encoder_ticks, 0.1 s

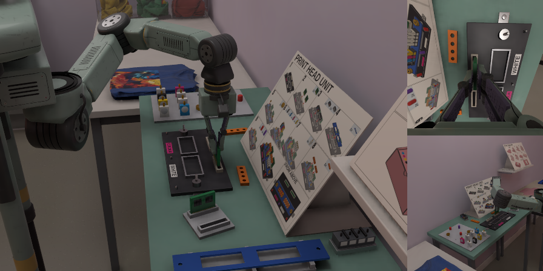R joints -57 108 75 124 67 92 33, 595 -57 74, 0 0 -100, -98 22 0, 7. Torso joints 617. Base. Camera 182 -994 644, 33 82 -47, 93 -38 -1
1397,3272,2901,3459,2812,3096,2426,7,617,0,0,2048

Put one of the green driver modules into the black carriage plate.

1395,3269,2901,3465,2819,3092,2429,0,617,0,0,2048
